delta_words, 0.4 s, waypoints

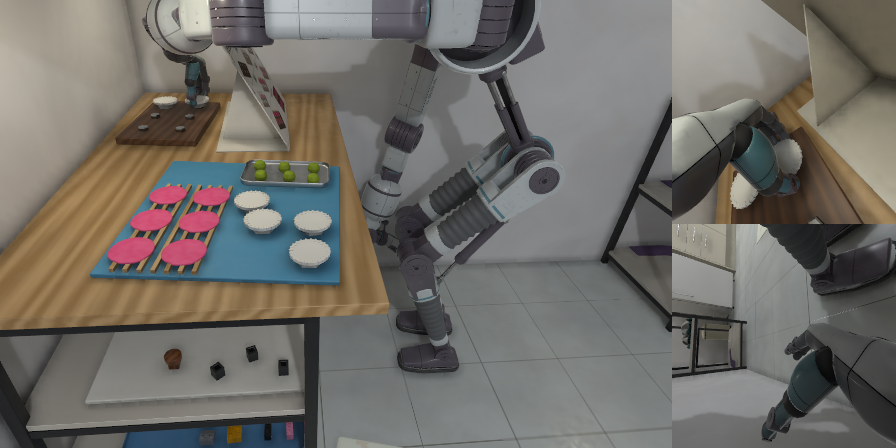R 403 1074 1569, 83 -1 56, 44 62 -65, 119, tips 21 -14 152, 30 130 154, 6 130 155. L -413 430 1373, 0 100 1, -4 1 -100, 64, tips 22 -16 154, 34 -99 154, 9 -101 154. Base. Camera 1306, 2 54 84, 100 -3 0

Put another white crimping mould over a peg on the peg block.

R right 0 tipaway 0t500500500i500500500m500500500 L left 1 down 6 near 1 tipaway 0 close 15t500485499i499507499m500507498 B500500500
